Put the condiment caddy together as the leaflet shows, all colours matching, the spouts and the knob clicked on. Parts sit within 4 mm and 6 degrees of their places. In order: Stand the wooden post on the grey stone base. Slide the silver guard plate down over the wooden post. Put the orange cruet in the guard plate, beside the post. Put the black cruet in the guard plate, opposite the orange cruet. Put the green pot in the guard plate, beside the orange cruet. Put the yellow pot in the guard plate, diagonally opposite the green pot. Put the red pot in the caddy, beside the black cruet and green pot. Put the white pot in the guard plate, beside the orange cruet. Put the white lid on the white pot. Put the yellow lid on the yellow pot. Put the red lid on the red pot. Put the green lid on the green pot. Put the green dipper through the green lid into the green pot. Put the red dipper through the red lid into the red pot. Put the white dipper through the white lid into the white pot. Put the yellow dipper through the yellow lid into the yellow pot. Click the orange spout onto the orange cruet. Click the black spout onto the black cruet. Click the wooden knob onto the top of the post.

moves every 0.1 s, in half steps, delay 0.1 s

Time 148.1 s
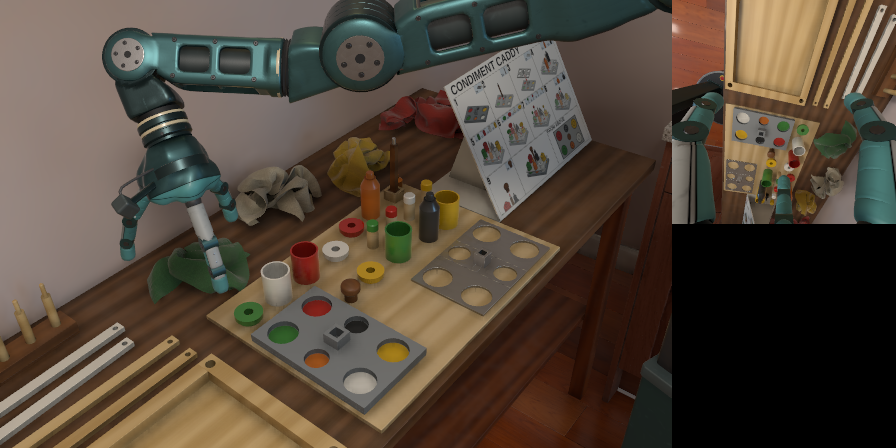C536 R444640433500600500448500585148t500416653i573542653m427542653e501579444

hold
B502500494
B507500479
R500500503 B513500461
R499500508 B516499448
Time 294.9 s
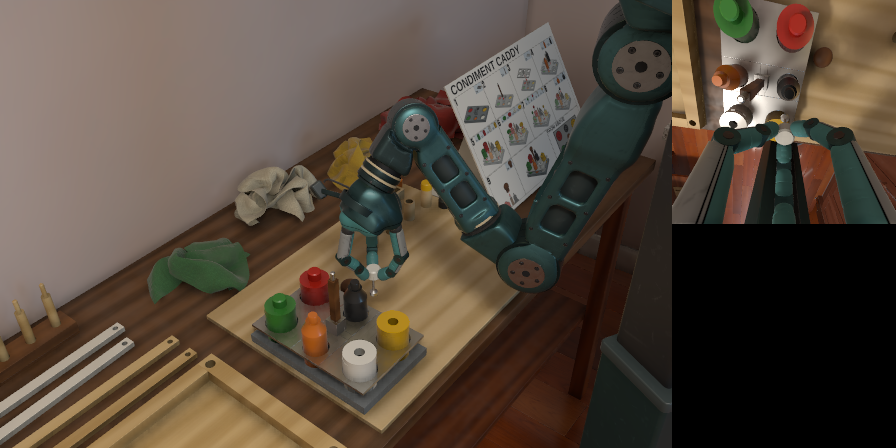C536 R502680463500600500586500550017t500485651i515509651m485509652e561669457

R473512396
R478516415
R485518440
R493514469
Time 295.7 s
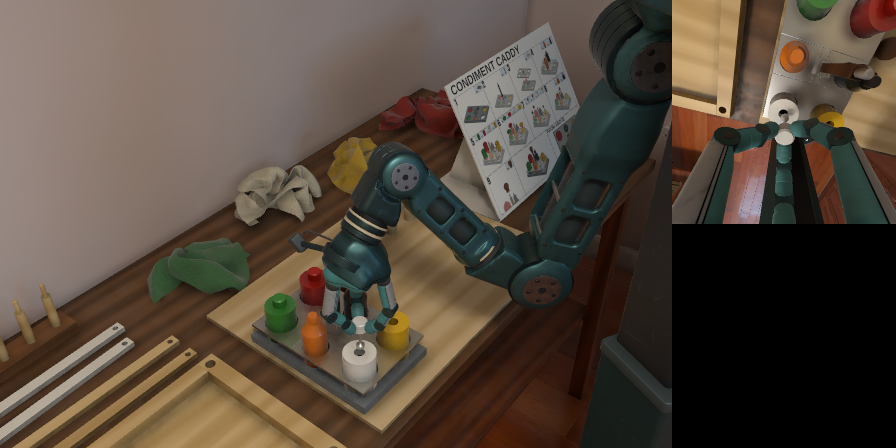C536 R497684441500600500583500556017t500485651i515509651m485509652e561669449

hold
hold
R497502500499500499500
R496506499
R496510499499500499500
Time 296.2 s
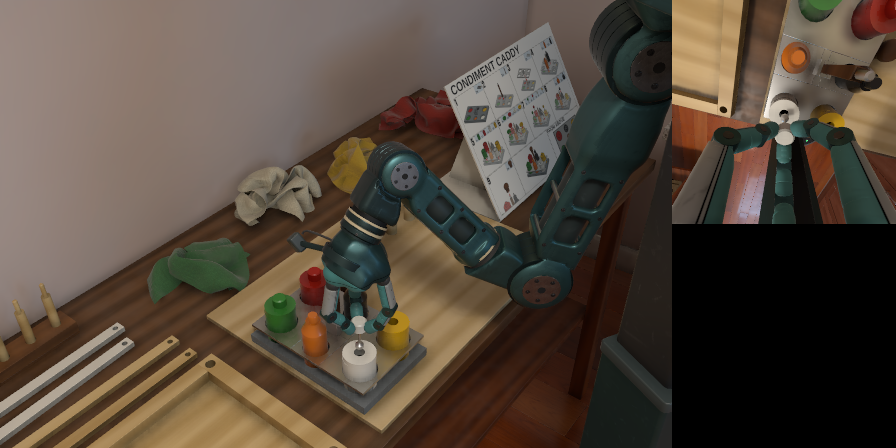C536 R496684441500600500582500557017t500485651i515509651m485509652e561669449

R499514499
R500520500
R501528501
R501530501
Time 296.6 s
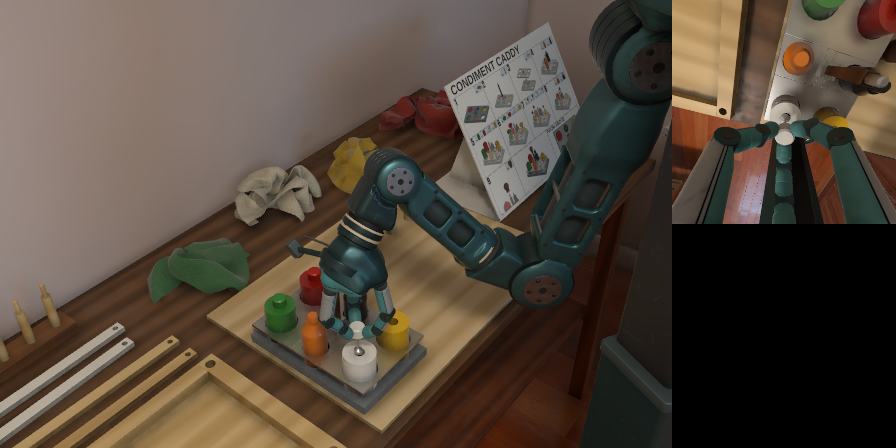C536 R496687441501600499582500557017t500485651i515509651m485509652e562669449

R501530501
R500526500i476485484
R500522500
R500518500
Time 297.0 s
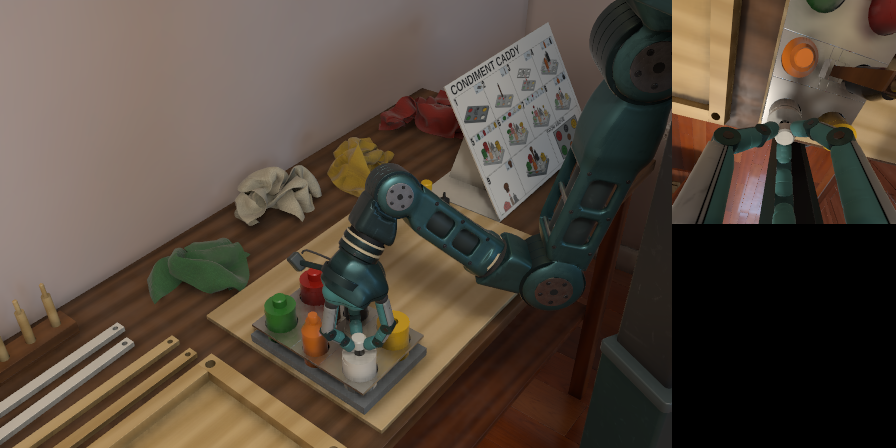C536 R496693441501600499582500557017t500485651i515509651m485509652e566670449

R500514500
R500508500
hold
hold
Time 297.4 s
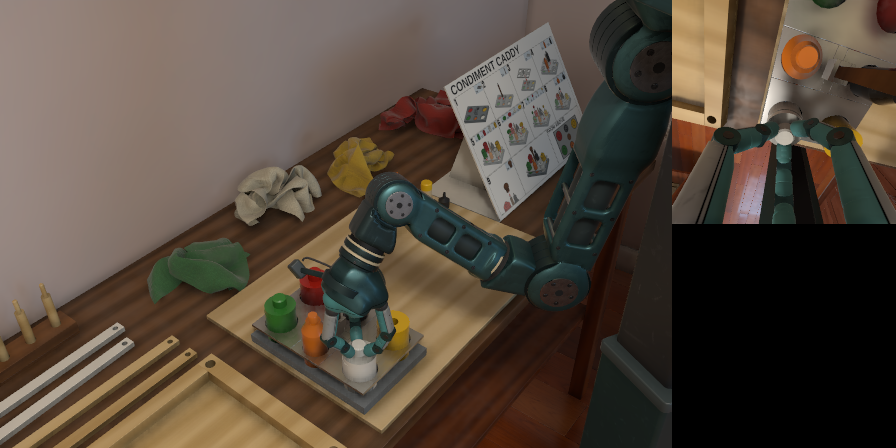C536 R496696441501600499582500557017t500485651i515509651m485509652e567670448

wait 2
R500498500t500510495i487492493m513492493
Rt500500499i499500500m501500500
R500496500t500499500i501500500m499500500
R500496500t500499500i501501500m499501500
R500496500t500499500i501501499m499501499
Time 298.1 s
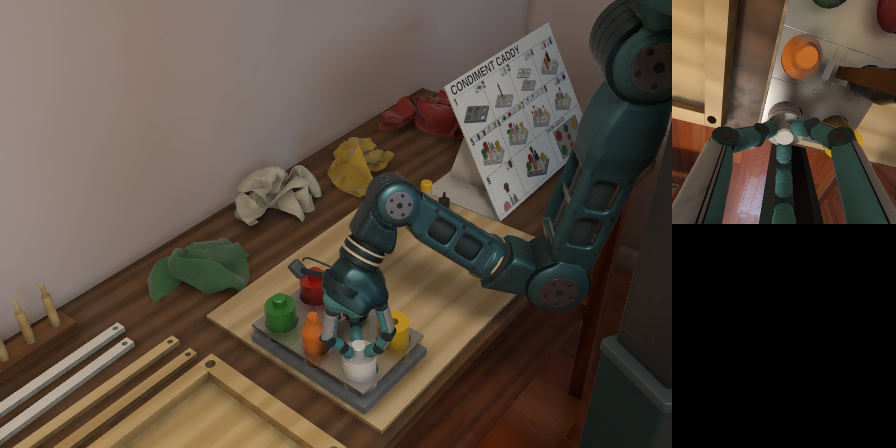C536 R496695441501600499582500557021t500483652i517510652m484509652e567670448

R500494500t500498500i502501500m498501500
R504476504501500499500t500490500i508505500m492504500
R512460514504502498500t500490500
R530464541506506497500
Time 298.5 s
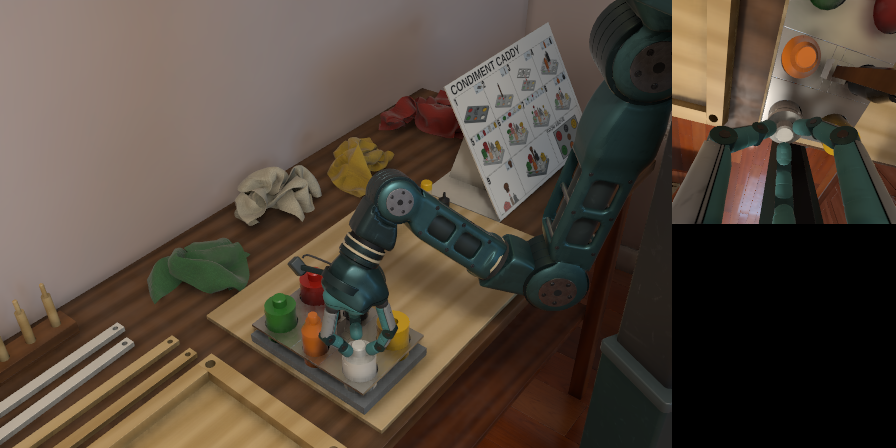C536 R496693441501600499582500557027t500479652i519511652m481511652e566670449

R551482569506510497500
R556496590504512498500
R551502598504512498500
R543506601506512497500
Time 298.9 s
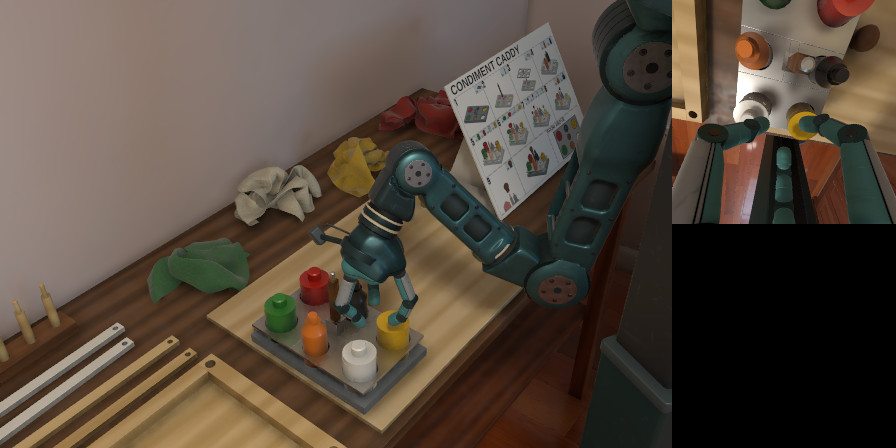C536 R504688454502600502586497552041t500472652i525515652m475514652e570671450

R537506602507512495500
R536506603507514495500
R533506606506514497500t500499500
R532508608506512497500
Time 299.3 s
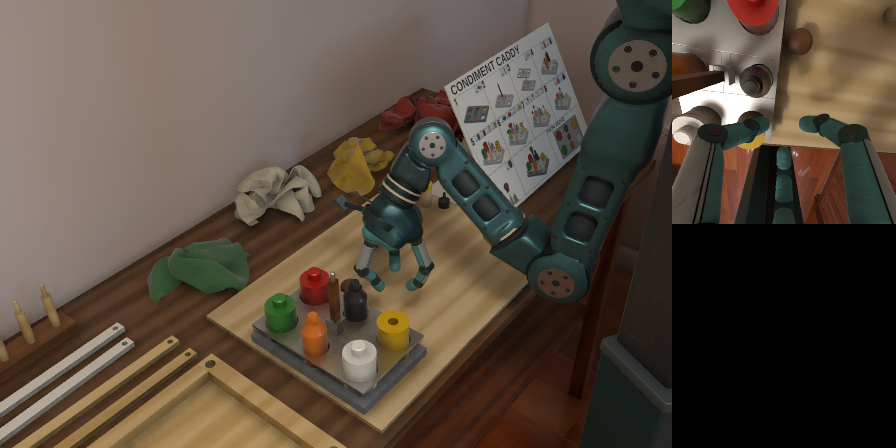C536 R513689475504600505590494544041t500472652i526515652m475514652e572671454

R530508606506512497500
R529508605506512497500
R526508608507512495500
R526508608507514495500
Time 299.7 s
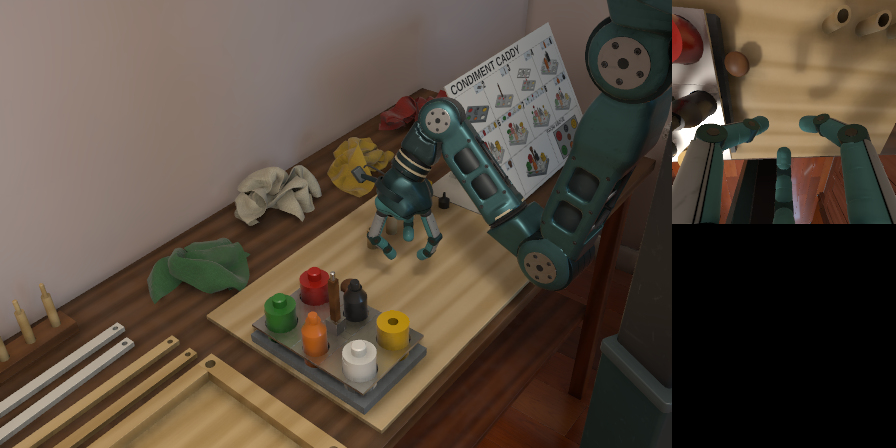C536 R519691497506600508593492535042t500471652i526515652m475514652e570670460

R526510608506514497500
R526510608504512498500
R525510606501510499500
R525510606
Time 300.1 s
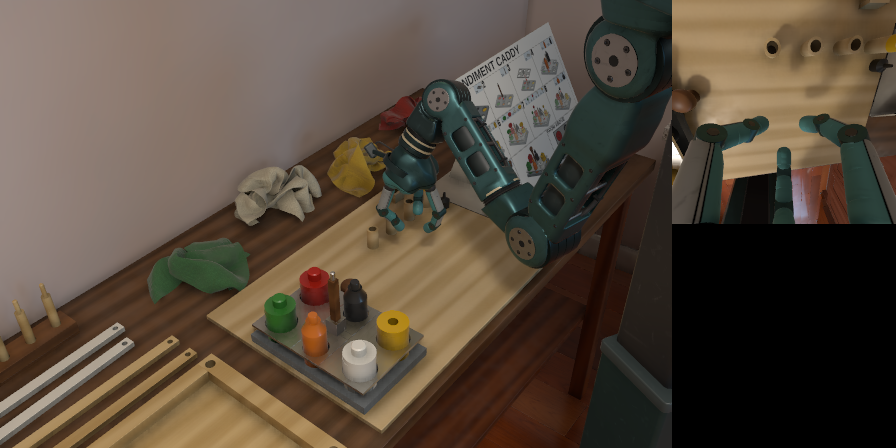C536 R525693519509599510596489526042t500471652i526515652m475514652e568667470

R525512606501504501500
R523512608
R522512607
R522512607
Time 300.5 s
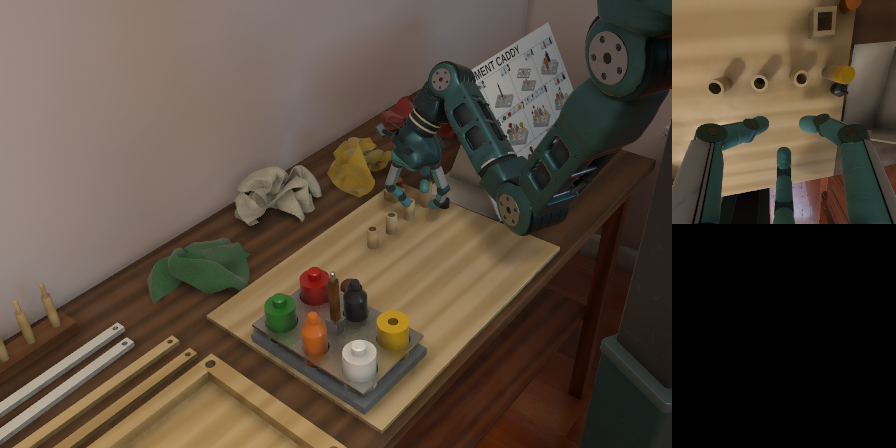C536 R530696541509599509597489523042t500471652i526515652m475514652e566662484

R523512602
R518512584
R511514559
R506510529
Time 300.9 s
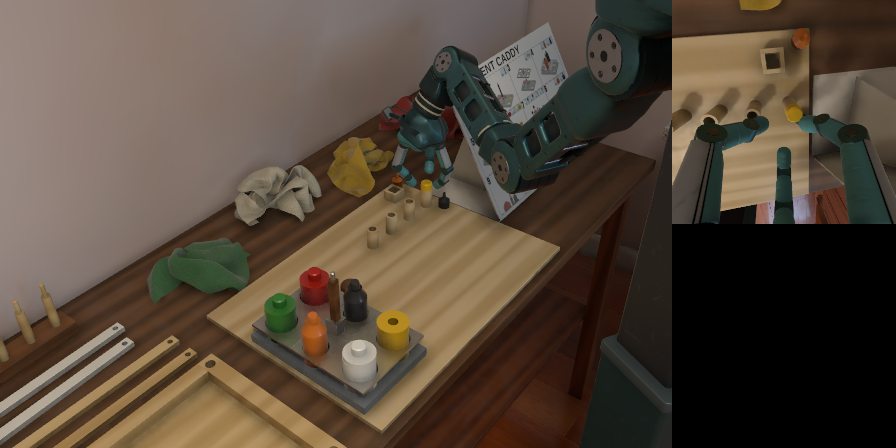C536 R534698562509599509597489523042t500471652i526515652m475514652e566653499

hold
hold
hold
hold
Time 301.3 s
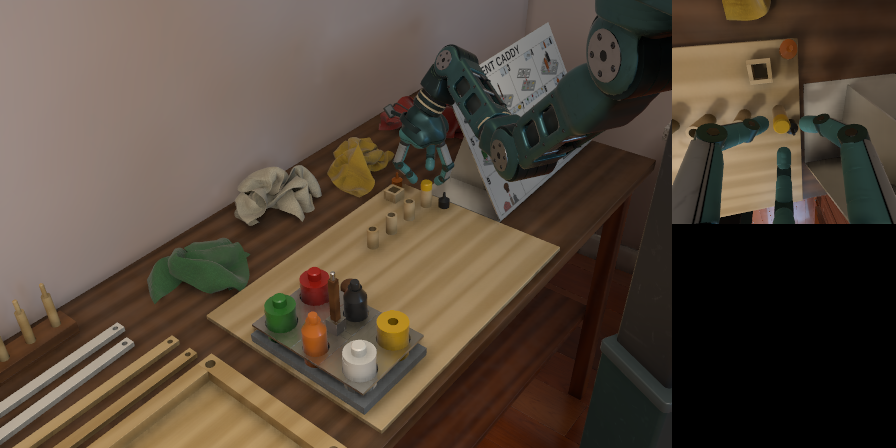C536 R535699566509599510597489523042t500471652i526515652m475514652e566651502

hold
R500516500t500504500i496498500m504497500
R500530500t500510500i491495500m509495500
R500530497t500510500i491495500m510494500
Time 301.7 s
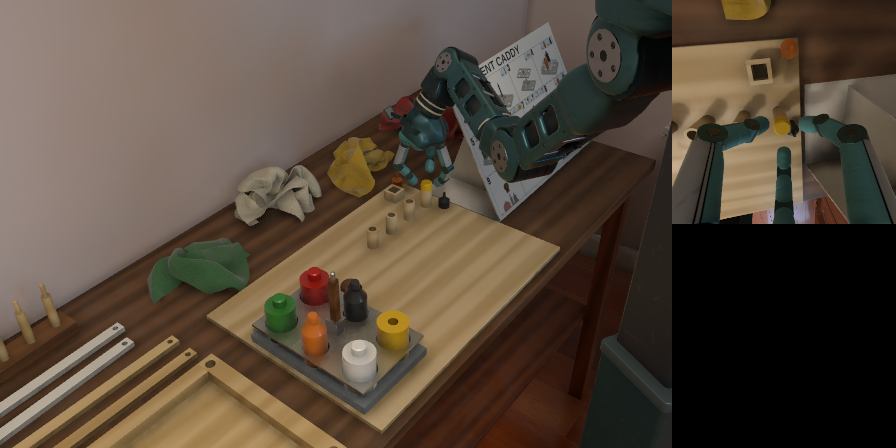C536 R535702565509599510597489523038t500473652i524514652m477513652e566651501

R500520500t500510500i491495500m506497500
R500510500t500506498i491495496m510494496
Rt500516492i478488487m522487486
Rt500525484i468481474m533481473
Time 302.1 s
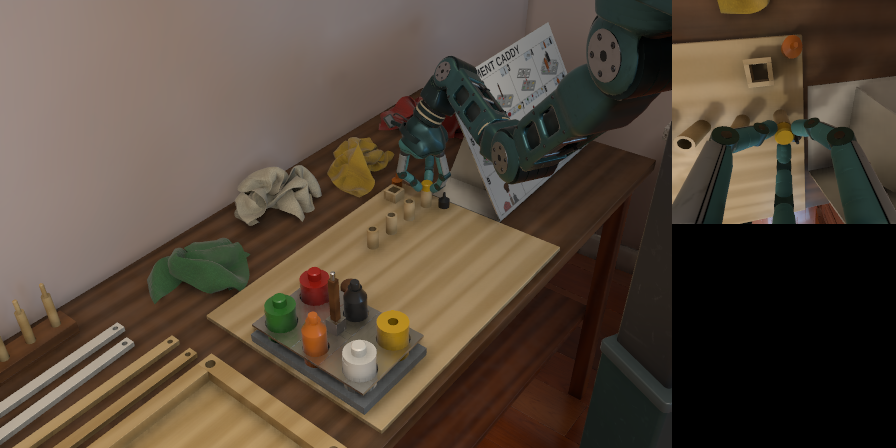C536 R535705565509599510597489523020t500482652i516509652m485509652e566651501

Rm533481474
Rt500524485
R500496500t500525484i467481474m533481473
R500476500m534481472
